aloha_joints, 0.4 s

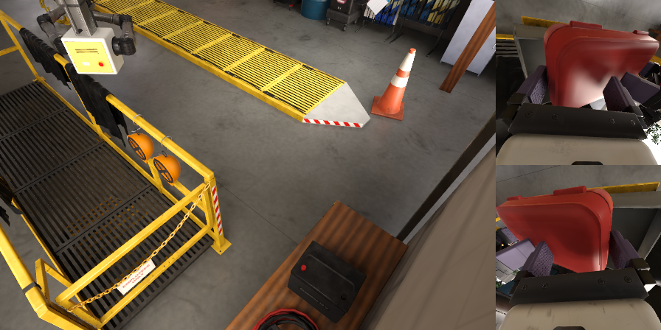R joints 91 -13 -82 72 -108 75 126, 503 265 194, 30 37 -88, -56 -68 -47, 94. L joints 97 47 -95 61 -59 104 -21, 589 370 195, -30 -38 -88, -55 -68 48, 94. Torso joints 377. Base. Camera -1985 -1190 1363, 65 3 -76, 4 -100 -1
[1.698, 0.815, -1.652, 1.066, -1.032, 1.815, -0.358, 1.00, 1.584, -0.233, -1.430, 1.265, -1.881, 1.301, 2.198, 1.00, 0.377, 0.000, 0.000, 0.000]

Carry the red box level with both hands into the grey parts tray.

[1.692, 0.813, -1.648, 1.069, -1.011, 1.823, -0.353, 1.00, 1.582, -0.234, -1.432, 1.262, -1.901, 1.279, 2.204, 1.00, 0.377, 0.000, 0.000, 0.046]
